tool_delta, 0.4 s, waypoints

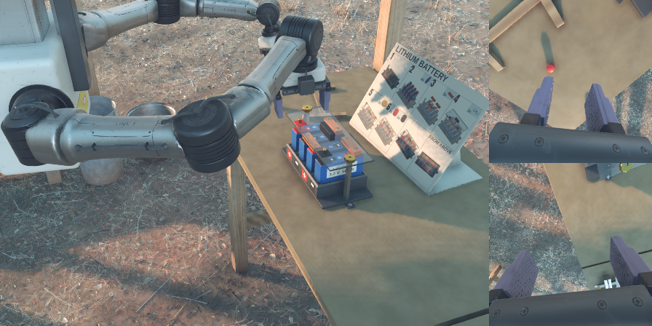R 110 625 1084, 4 100 6, 98 -5 20, 94. L 88 799 1658, 17 98 -13, -64 1 -77, 43. Base. Camera 1843, -2 58 81, 100 3 0

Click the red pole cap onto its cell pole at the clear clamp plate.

R500500500 L476484516521530440500 B500500500
